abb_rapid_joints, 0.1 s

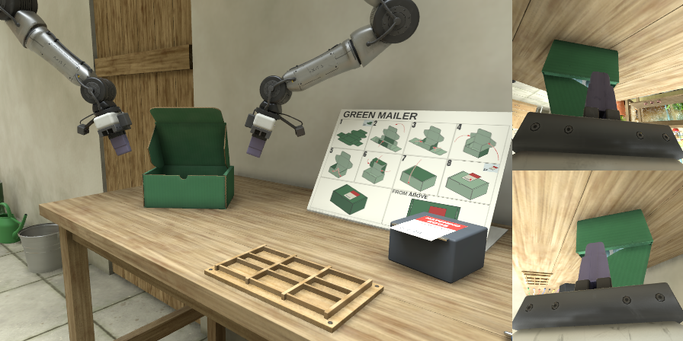R joints -5 59 -93 108 -10 -29 0, -28 -259 153, -5 34 -94, -99 -14 0, 0. L joints -18 40 -86 105 -23 -46 16, -81 109 152, 4 -33 -94, 99 14 0, 0. Torso joints 712. Base. Camera 938 347 291, -96 -22 -18, -22 97 0
T_ROB_R: MoveAbsJ [-5.5,59.1,-92.7,107.5,-10.4,-29.2,0.1], vmax, fine, tool0;
T_ROB_R: g_MoveTo 0.0;
T_ROB_L: MoveAbsJ [-18.5,39.5,-86.4,104.8,-23.5,-46.4,16.2], vmax, fine, tool0;
T_ROB_L: g_MoveTo 0.0;
Set_torso [712.3];
Set_base [0.0,0.0,0.0];

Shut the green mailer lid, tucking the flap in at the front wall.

T_ROB_R: MoveAbsJ [-6.8,60.8,-92.5,113.7,-11.1,-37.4,-0.3], vmax, fine, tool0;
T_ROB_L: MoveAbsJ [-21.4,37.2,-86.3,102.9,-25.2,-52.2,16.1], vmax, fine, tool0;
T_ROB_L: g_MoveTo 40.0;
Set_base [0.0,-0.1,0.0];
